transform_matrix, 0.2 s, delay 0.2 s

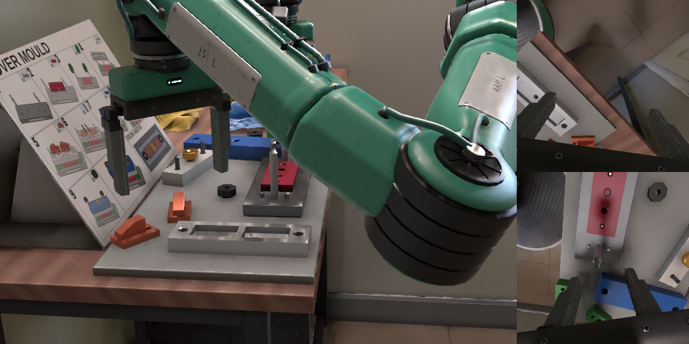R 442 95 1000, -1 1 -100, 81 59 0, 53. L 377 542 1025, 0 0 -100, 56 83 0, 110. Base. Camera -40 1187 1298, 41 -85 -34, -91 -42 -3
right matrix: -0.588 0.809 -0.008 0.442 0.809 0.588 0.006 0.095 0.010 -0.003 -1.000 1.000; gripper: 0.053
left matrix: -0.831 0.556 0.001 0.377 0.556 0.831 -0.002 0.542 -0.002 -0.001 -1.000 1.025; gripper: 0.110
base: 0.000 0.000 0.000

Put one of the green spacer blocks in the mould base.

right matrix: -0.804 0.594 -0.006 0.473 0.594 0.804 -0.002 0.022 0.004 -0.005 -1.000 0.967; gripper: 0.046
left matrix: -0.831 0.556 0.001 0.377 0.556 0.831 -0.001 0.543 -0.001 -0.001 -1.000 1.025
